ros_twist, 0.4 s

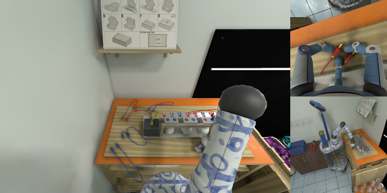R 369 -216 872, -1 3 -100, 71 70 2, 31, tips 0 -23 133, 20 12 133, -21 12 133. Base. Head 0 40. Camera 25 151 1607, 76 0 -64, 0 -100 0

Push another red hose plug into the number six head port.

twist: {linear: {x: 0.000, y: 0.000, z: 0.000}, angular: {x: 0.00, y: 0.00, z: 0.00}}
gripper: {position: 0.002}
thumb: {thumb_x: 0.000, thumb_y: 0.016, thumb_z: -0.008}
index: {index_x: -0.020, index_y: -0.011, index_z: -0.011}
middle: {middle_x: 0.020, middle_y: -0.010, middle_z: -0.011}
cmd_vel: {linear: {x: 0.000, y: 0.000}, angular: {z: 0.000}}
head: {pan: 0.00, tilt: 0.00}
